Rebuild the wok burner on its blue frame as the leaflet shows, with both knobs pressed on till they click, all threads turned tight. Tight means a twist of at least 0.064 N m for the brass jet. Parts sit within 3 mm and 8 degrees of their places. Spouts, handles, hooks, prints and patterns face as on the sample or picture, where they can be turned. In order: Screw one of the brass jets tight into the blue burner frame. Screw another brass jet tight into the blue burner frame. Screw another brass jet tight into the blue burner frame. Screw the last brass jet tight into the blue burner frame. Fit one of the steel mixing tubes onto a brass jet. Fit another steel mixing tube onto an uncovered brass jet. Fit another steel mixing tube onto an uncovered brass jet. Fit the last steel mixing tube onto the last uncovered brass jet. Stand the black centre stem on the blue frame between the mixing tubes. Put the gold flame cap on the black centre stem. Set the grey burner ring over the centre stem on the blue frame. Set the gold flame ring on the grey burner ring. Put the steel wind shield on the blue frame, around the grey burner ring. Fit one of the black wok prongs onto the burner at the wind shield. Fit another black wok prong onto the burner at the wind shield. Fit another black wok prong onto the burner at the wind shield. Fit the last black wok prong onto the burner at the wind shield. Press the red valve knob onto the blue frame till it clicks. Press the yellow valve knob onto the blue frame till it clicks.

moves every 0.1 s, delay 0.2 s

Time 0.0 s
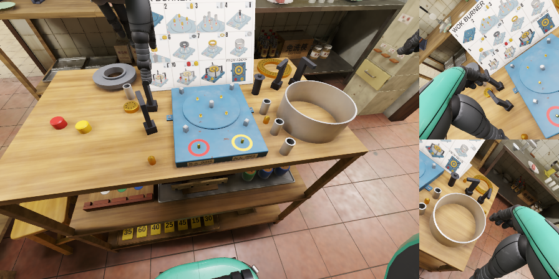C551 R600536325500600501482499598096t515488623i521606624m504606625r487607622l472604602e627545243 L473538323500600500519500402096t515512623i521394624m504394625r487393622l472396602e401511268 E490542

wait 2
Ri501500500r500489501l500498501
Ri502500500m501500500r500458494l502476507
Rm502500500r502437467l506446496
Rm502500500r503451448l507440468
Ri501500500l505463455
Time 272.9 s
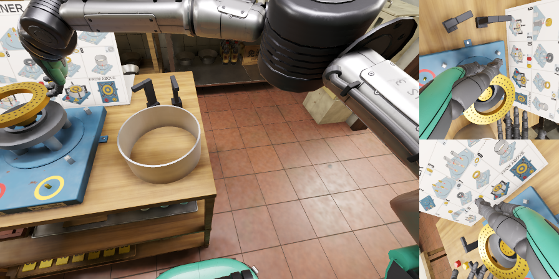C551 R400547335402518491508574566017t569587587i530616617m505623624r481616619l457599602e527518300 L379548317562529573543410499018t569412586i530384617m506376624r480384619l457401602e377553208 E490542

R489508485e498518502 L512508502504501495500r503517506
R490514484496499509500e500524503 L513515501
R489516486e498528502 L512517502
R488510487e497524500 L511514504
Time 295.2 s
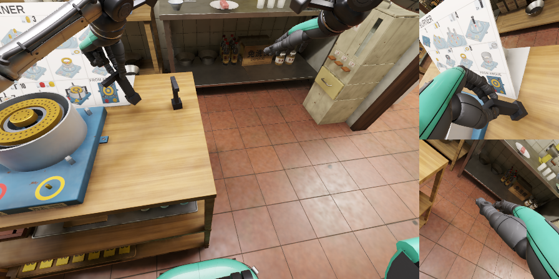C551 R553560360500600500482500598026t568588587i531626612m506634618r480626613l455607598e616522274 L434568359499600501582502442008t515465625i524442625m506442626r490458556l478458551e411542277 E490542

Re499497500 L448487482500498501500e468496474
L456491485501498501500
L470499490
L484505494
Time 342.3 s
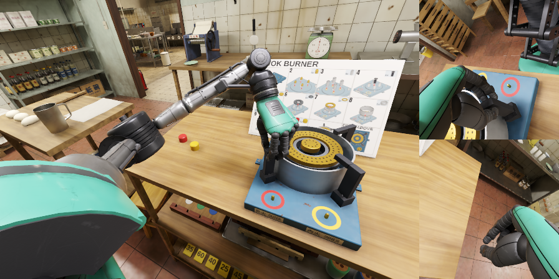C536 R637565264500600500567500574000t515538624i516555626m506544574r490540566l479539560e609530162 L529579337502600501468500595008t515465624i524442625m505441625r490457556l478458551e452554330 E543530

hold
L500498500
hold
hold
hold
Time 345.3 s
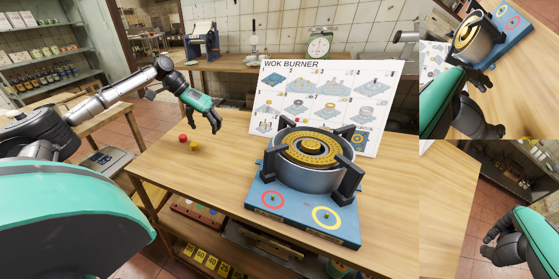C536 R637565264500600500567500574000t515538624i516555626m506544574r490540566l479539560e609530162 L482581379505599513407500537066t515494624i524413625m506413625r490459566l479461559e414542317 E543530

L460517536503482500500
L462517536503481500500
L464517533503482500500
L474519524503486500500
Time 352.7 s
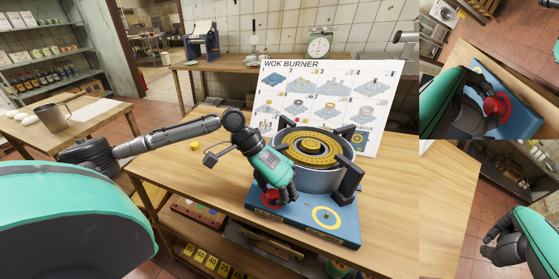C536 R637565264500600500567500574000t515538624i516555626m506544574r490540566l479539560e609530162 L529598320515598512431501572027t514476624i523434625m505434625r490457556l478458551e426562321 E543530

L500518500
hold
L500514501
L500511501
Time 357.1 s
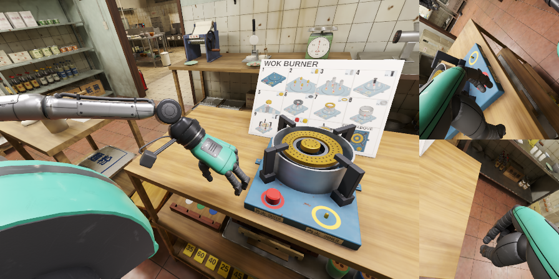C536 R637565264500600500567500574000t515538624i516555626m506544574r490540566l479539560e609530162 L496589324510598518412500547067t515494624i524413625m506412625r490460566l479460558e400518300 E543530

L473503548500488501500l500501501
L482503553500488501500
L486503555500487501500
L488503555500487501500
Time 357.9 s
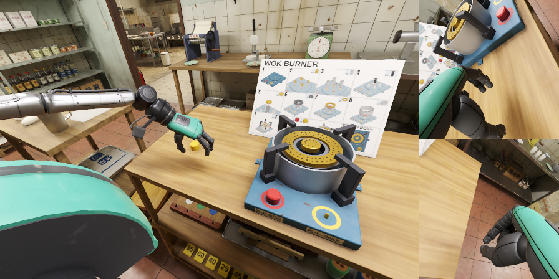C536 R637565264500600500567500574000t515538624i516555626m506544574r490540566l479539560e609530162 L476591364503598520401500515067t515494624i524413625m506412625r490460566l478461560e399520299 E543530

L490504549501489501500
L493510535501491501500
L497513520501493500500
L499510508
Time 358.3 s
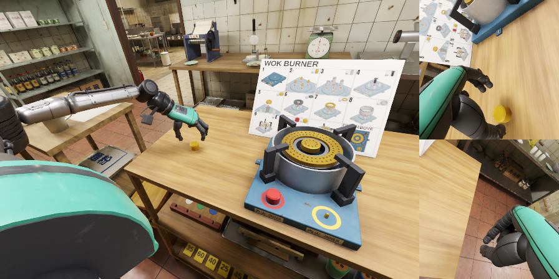C536 R637565264500600500567500574000t515538624i516555626m506544574r490540566l479539560e609530162 L471593384499598520400499498067t515494624i524413625m506412625r490460566l478461560e403529307 E543530

hold
hold
L500501499t500498500i500501500
L502506501t500494500i500506500m500505500
L503511502
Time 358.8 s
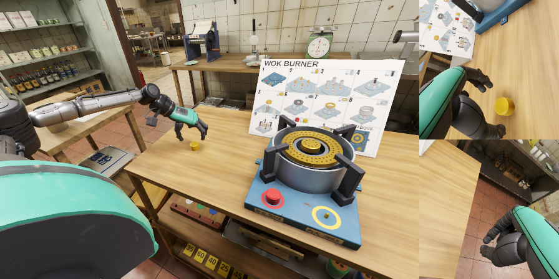C536 R637565264500600500567500574000t515538624i516555626m506544574r490540566l479539560e609530162 L470596388498598520400500494067t515494624i524413625m506412625r490460566l478461560e405532310 E543530

L503515502t500494500i500506500m500505500
L502515501t500495500i500505500m500505500
L501514500t500496500i500505500m500505500
L500512500t500496500i500505500m500505500
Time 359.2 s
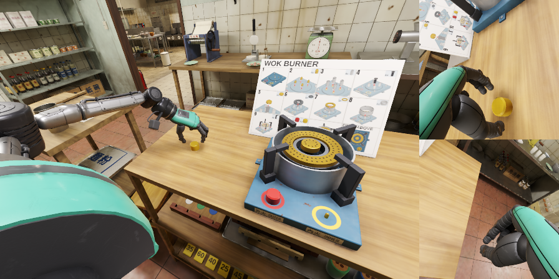C536 R637565264500600500567500574000t515538624i516555626m506544574r490540566l479539560e609530162 L471600388498598520400500494055t515488624i524419625m506417625r490460566l478461560e406534311 E543530

L500508500t500496500i500505500m500505500
Lt500496500i500505500m500505500
Lt500496500i500505500m500505500
Lt500496500i500504500m500505500
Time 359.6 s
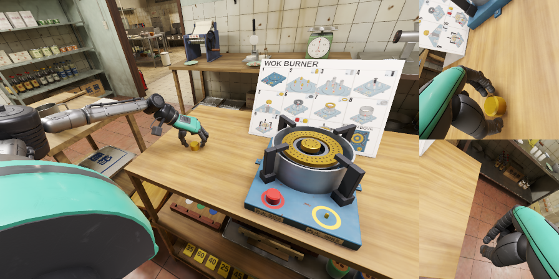C536 R637565264500600500567500574000t515538624i516555626m506544574r490540566l479539560e609530162 L471605388498598520400500494044t515483624i524425625m506424625r490460566l478461560e406536311 E543530

Lt500496500i500504500m500505500
Lt500496500i500504500m500505500
Lt500496500i500505500m500505500
Lt500497500i499501500m500501500
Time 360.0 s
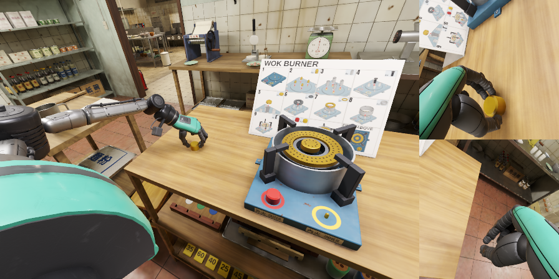C536 R637565264500600500567500574000t515538624i516555626m506544574r490540566l479539560e609530162 L471605388498598521400500494034t515479624i524431625m506429625r490460566l478461560e406536311 E543530

Lt501488498i499504499m500504498r500500498l501499498
Lt501480495i499507498m500507497r500500497
Lt502478494i499510497m500509496r500500497l501499497
L501494497t501478494i499512497m500511496r500500497
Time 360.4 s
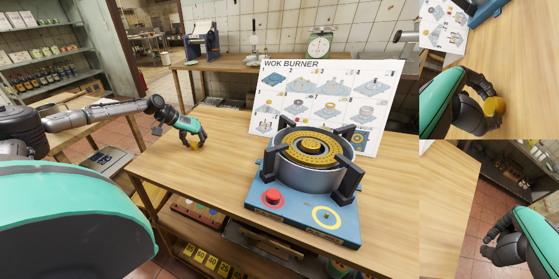C536 R637565264500600500567500574000t515538624i516555626m506544574r490540566l479539560e609530162 L471605388498598521400500494031t515478625i524432626m506432625r490460566l478461559e406536311 E543530

L502484493500501500500m500512496r500500497l500500498
L506476481500503500500i498512497r500500497l500500498
L513475465500506500500i498511497r500500497l500500498
L517476453500508500500
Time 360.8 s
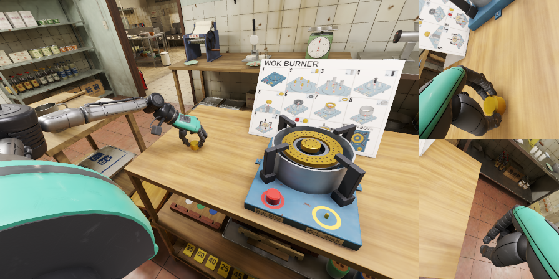C536 R637565264500600500567500574000t515538624i516555626m506544574r490540566l479539560e609530162 L472603387498598521400499494028t515476624i524433625m506432625r490460562l479460556e406534310 E543530

L518477449500509500500t502478494m499511496r500499497l500499498
L519477448500509500500
L519478448499509500500
L519478448499509500500r500499498l500499498e494478482
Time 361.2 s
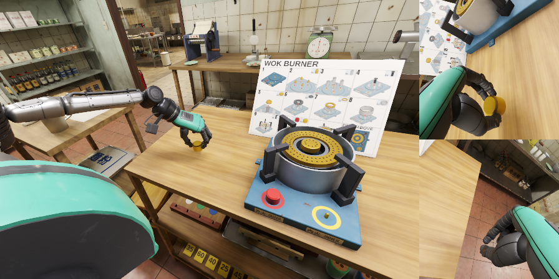C536 R637565264500600500567500574000t515538624i516555626m506544574r490540566l479539560e609530162 L478593371500598521400499504028t515476624i524433625m506432625r490460559l478460553e401524304 E543530

L518477448500509500500e496480483
L519477448500509500500e496483484
L519476449499510499500r500498499e496488486
L520478449499510500500
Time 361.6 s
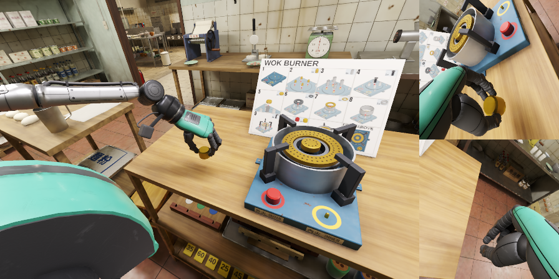C536 R637565264500600500567500574000t515538624i516555626m506544574r490540566l479539560e609530162 L486584350502598521401499516028t515476624i524433625m506433625r490458556l478458551e399514296 E543530

L522479450499509500500
L529481454499509500500
L536484459499509499500
L536489469500508499500e516515531
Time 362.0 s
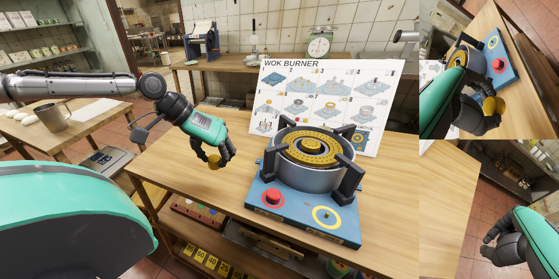C536 R637565264500600500567500574000t515538624i516555626m506544574r490540566l479539560e609530162 L495575329505598521404499529028t515476624i524433625m506433625r490457555l478458551e398510292 E543530

L529494482500505499500e515516529
L521497492499503500500e513517525
L518498494499503500500e514524525
L517499494500503499500e512530523
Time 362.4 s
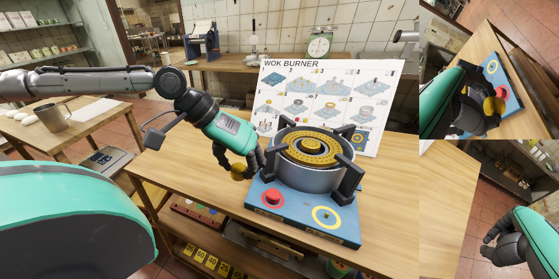C536 R637565264500600500567500574000t515538624i516555626m506544574r490540566l479539560e609530162 L508571316507598520408499539028t515476624i524433625m506433625r490456555l478458551e402515302 E543530

L516498497e513520518
L518498497500502499500e517490512
L529499494500504500500e531453510
L541499490500507500500
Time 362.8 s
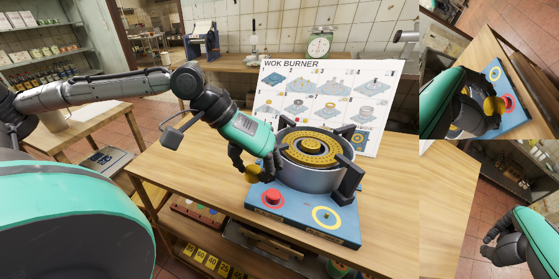C536 R637565264500600500567500574000t515538624i516555626m506544574r490540566l479539560e609530162 L515570314508598519409499542028t515476624i524433625m506433625r490456555l478458551e408524311 E543530

L550500488500508499500
L555500488500508499500
L555507488500509499500
L553515489500509499500
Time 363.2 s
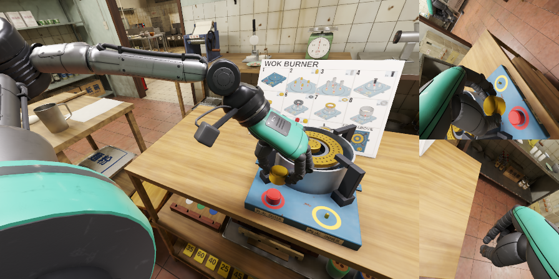C536 R637565264500600500567500574000t515538624i516555626m506544574r490540566l479539560e609530162 L530570312509598519413499549028t515476624i524433625m506433625r490456555l478458551e424505316 E543530

L543529491500506499500e553506514
L531542494e541518515
L516545497e529518511
L506537499e518511506
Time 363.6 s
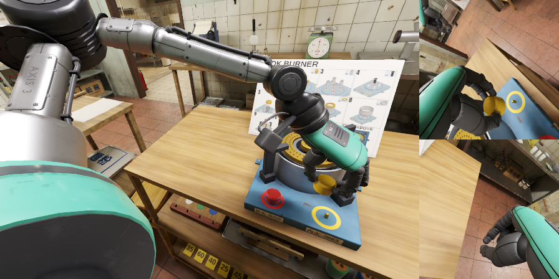C536 R637565264500600500567500574000t515538624i516555626m506544574r490540566l479539560e609530162 L551576307511598517419498559028t515476624i524433625m506433625r490456555l478458551e449500322 E543530

L500523500e507505503
L499510500500500499500e502504502
hold
hold
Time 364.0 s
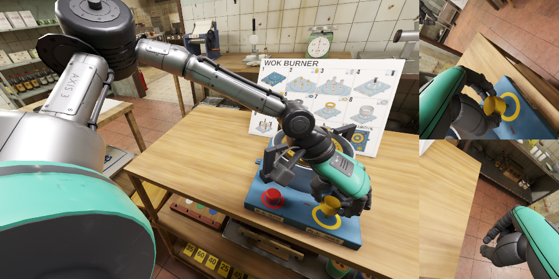C536 R637565264500600500567500574000t515538624i516555626m506544574r490540566l479539560e609530162 L556591306511598517419499559028t515476624i524433625m506433625r490456555l478458551e458505325 E543530

hold
hold
L500503499499500501500
L501506498498500501500
L501509498
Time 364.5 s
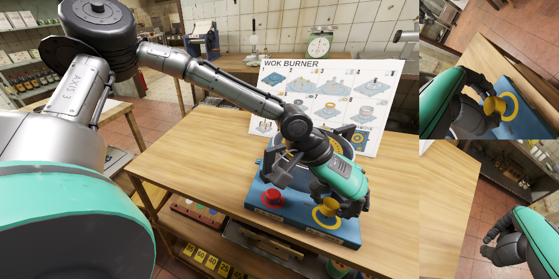C536 R637565264500600500567500574000t515538624i516555626m506544574r490540566l479539560e609530162 L556592306512598517419499559028t515476624i524433625m506433625r490456555l478458551e458505325 E543530

L501509499
L500509500
L500509500
L500508500t503478494m500510497
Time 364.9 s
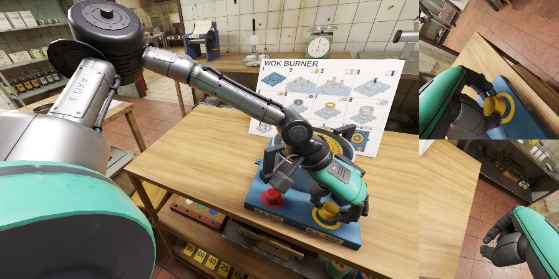C536 R637565264500600500567500574000t515538624i516555626m506544574r490540566l479539560e609530162 L556595305511598515419500559028t515476624i524433625m506433625r490456555l478458551e460507326 E543530

L500506500
hold
hold
L499505500t503473491i498514495m500513495r499500501
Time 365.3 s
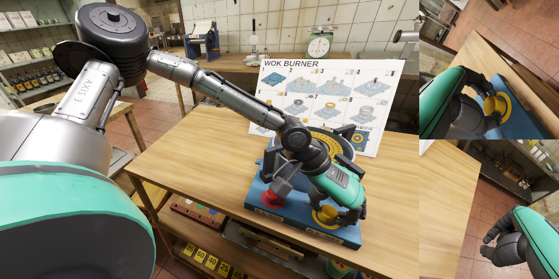C536 R637565264500600500567500574000t515538624i516555626m506544574r490540566l479539560e609530162 L556598305511598515419500559028t515476624i524433625m506433625r490456555l478458551e461508326 E543530

L499508500t505459482i497521492m500520491l501500501
L499511500t506453477i496524491m499523490
L499515500i496524491
L499517501t506453477m499523490
L499517501r500500499l500500499
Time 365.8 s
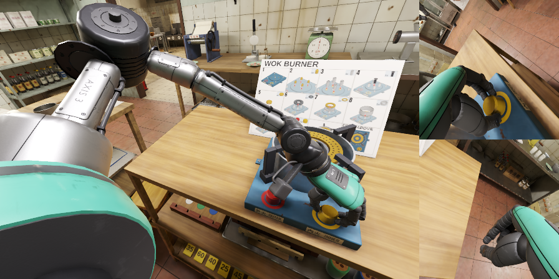C536 R637565264500600500567500574000t515538624i516555626m506544574r490540566l479539560e610530162 L557598306512598516419500559027t515476624i524434625m507433625r490457556l478458551e462508327 E543530

L499516501
Le508503500
L499513501
L499510501
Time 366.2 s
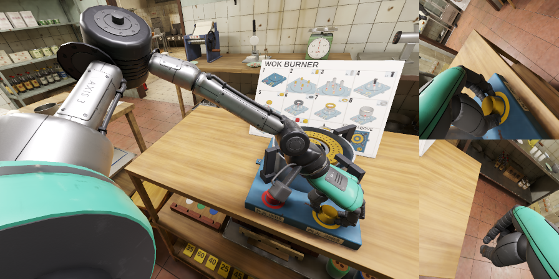C536 R637565264500600500567500574000t515538624i516555626m506544574r490540566l479539560e610530163 L557600306513598516419501559026t515476624i522435624m503436624r490457556l478458551e463509327 E543530

L499507502
L499505501
L499504501
hold
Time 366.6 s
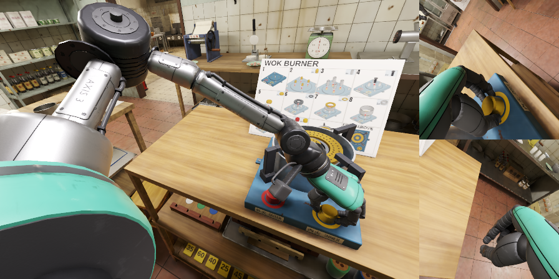C536 R637565264500600500567500574000t515538624i516555626m506544574r490540566l479539560e610530162 L557599305512598515419501559026t515476624i522435624m503436624r490457556l478458551e462508327 E543530

hold
L499501501
L499498501500500502500
L499498501
L499498501
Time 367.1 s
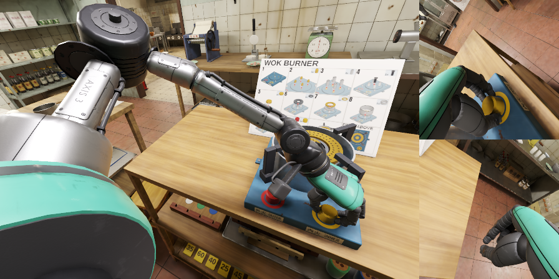C536 R637565264500600500567500574000t515538624i516555626m506544574r490540566l479539560e609530162 L556599305512598515419501559026t516476624i522435625m503435624r490457556l478458551e461509327 E543530

hold
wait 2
L499499500500500500500
hold
hold
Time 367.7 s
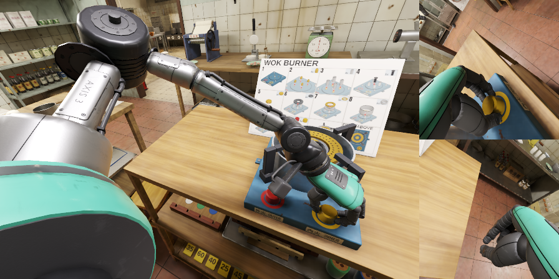C536 R637565264500600500567500574000t515538624i516555626m506544574r490540566l479539560e609530162 L556599305511598514419500559026t516476624i522434625m503435624r490457556l478458551e461509327 E543530

hold
Lt501469489i499515495m502514494
L499498501t500494499i500503499m501503499
L499498501501500502500t500501500i500499500m500499500
Lt500501500i500499500m499499500
Lt500501500i499499500m499499500
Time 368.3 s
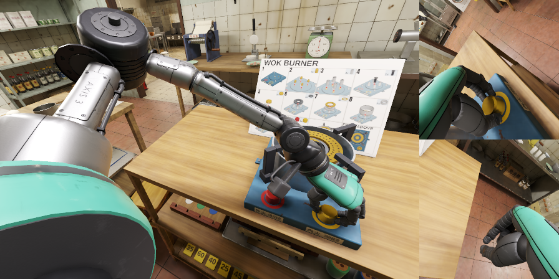C536 R637565264500600500567500574000t515538624i516555626m506544574r490540566l479539560e609530162 L556599305512598514420501559028t516477625i522434625m504434625r490457556l478458551e460510327 E543530

L499498500501499500500t500502500i499499500m499499500
L499489499t500507499i500493500m500493500r500502502l500501502
L498478497t499510500i501486500m501486500r500501504l500501503
L494467489t499511500i501484500m503484500r500502507l501502506e484490496
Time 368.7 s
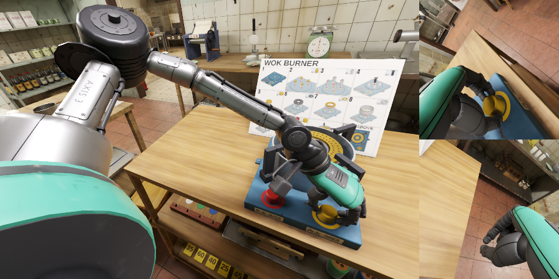C536 R637565264500600500567500574000t515538624i516555626m506544574r490540566l479539560e609530162 L556598305510598515419500559033t516479625i522431625m502431625r490457556l478458551e461508326 E543530

L489462479t499507500i501492500m503491500l501501503e480488494
L487460474r500500503e480485492
L486462475m501500500r500500502l500500502e482484490
L489469480t500499500r500500502e485486491
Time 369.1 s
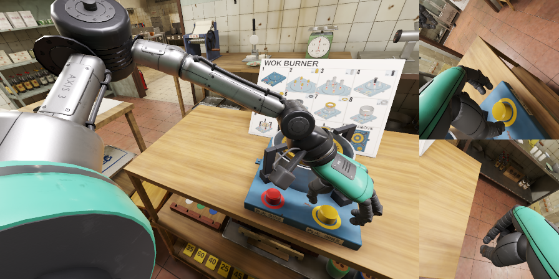C536 R637565264500600500567500574000t515538624i516555626m506544574r490540566l479539560e609530162 L554587301511598515419500559060t515490625i523415625m505415625r490459562l478460556e455504324 E543530

L492479485t500499500r500501503e490491493
L496489492l501500502e495496497
Le498499499
hold
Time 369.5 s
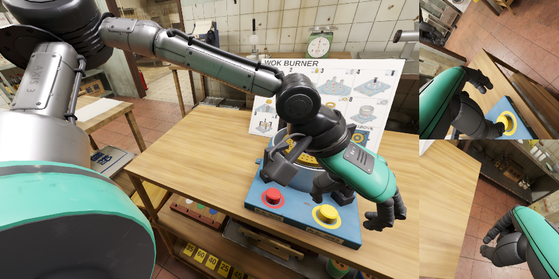C536 R637565264500600500567500574000t515538624i516555626m506544574r490540566l479539560e609530162 L550574293511598516419499559060t515491624i523416625m506415625r490459565l478460558e449498321 E543530

hold
L500499500
R500499500500499500500t500494500i499506500 L495499503t500505500i500495500m500495500
Rt500489500i499511500 L485498510499498501500
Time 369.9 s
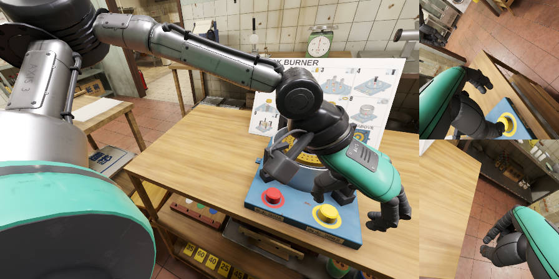C536 R637565264500600500567500574000t515538624i516555626m506544574r490540566l479539560e609530162 L549573292510598515419499559060t515491624i523416625m506415625r490460566l479460559e449498320 E543530

Rt500484500i499516500 L473497519498495501500
R499500500t500483500i499518500 L463495528498492501500
Rt500486500i500514500 L457495532498491502500
Rt500492500 L455495533497491502500
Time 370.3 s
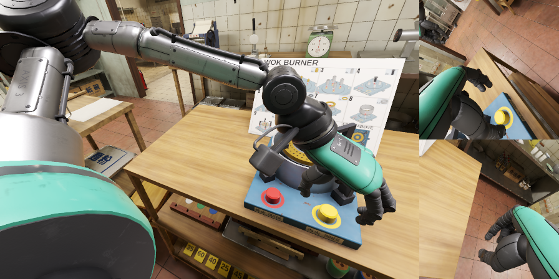C536 R637565264500600500567500575007t515530624i515563625m506544574r490540566l479539560e609530162 L545572294509598515418499557068t515495624i523411625m506411625r490460566l479460559e441501321 E543530

L455496533497491502500
L455496533497491502500
L454495534498491503500
L454495534498491503500
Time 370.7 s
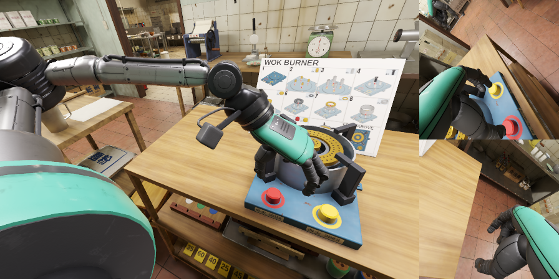C536 R637565264500600500567500575032t515515624i515579626m506544574r490540566l479539560e609530162 L526570308506599511411501545070t515495624i523411625m506411625r490460566l479460559e419516318 E543530

L454495534497490503500
L454496534497490502500e489558480
L453496534497491503500e491544480
L452496535497491503500
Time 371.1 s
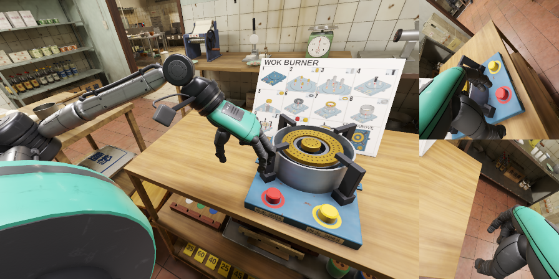C536 R637565264500600500567500575032t515514624i515580626m506544574r490540566l479539560e609530162 L507568321503600508406501533070t515495624i523411625m506410625r490460566l479460559e406544310 E543530

L453495534497491503500
L455495534497490502500
L460496530498492502500
L468496523499494502500
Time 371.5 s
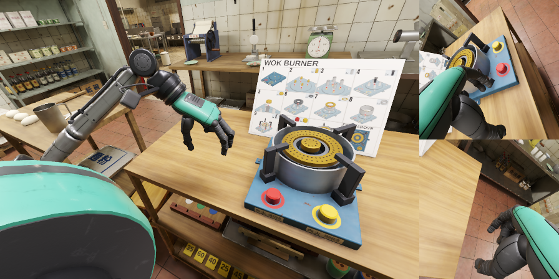C536 R637565264500600500567500575032t515514624i515580626m506544574r490540566l479539560e609530162 L488567334501600503402500521070t515495624i523411625m506410625r490460566l479460559e404560303 E543530

L480497515499496501500
L491498507
L497499502500499501500
hold
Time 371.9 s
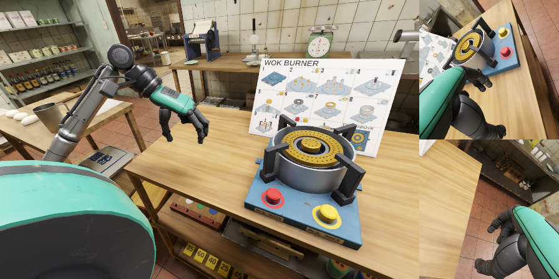C536 R637565264500600500567500575032t515514624i515580626m506544574r490540566l479539560e609530162 L475566344500600500401500512070t515495624i523411625m506410625r490460566l479460559e404564301 E543530

hold
hold
hold
L501500500
hold
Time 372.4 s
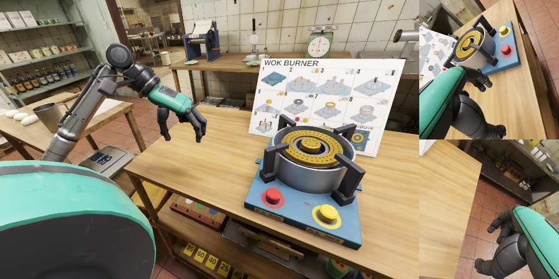C536 R637565264500600500567500575032t515514624i515580626m506544574r490540566l479539560e609530162 L475565344499600500401499512070t515495624i523411625m506410625r490460566l479460559e404564301 E543530

hold
L500500500
hold
hold
